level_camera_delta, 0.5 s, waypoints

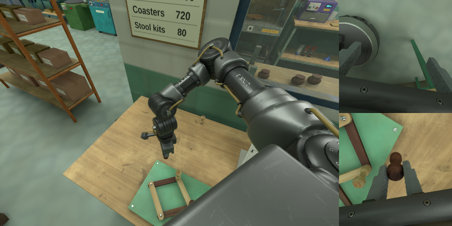R -18 625 342, 0 100 0, -24 0 97, 25. L -531 604 -77, 0 100 0, -63 0 78, 110. Base. Camera 767, 0 72 69, 100 0 0

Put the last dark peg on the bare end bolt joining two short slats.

R440499401499416500475 L500500500 B500500500
